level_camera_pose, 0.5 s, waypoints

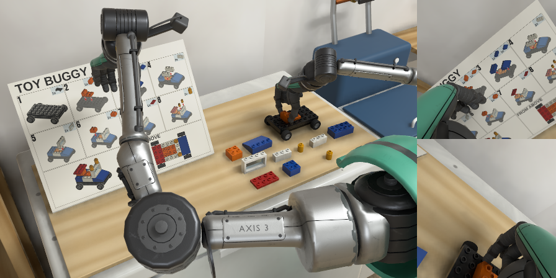R 190 694 1006, -1 100 2, -48 -2 88, 19, tips 15 24 124, 15 71 125, 6 45 63, -10 42 56, -22 42 51. L -173 475 757, 0 100 0, 47 0 -88, 96, tips 15 12 123, 21 -106 124, 4 -106 125, -13 -107 122, -28 -104 102. Base. Camera 759, -2 61 79, 100 3 0
R547674501499600502452498588019t500500500i500500500m500500500r500500500l500500500 L457619439500600500547500412096t500500500i500500500m500500500r500500500l500500500 B500500500

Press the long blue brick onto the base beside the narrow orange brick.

R548664501498600500452499588026t500495500i500504500m500500508r500499506l500498505
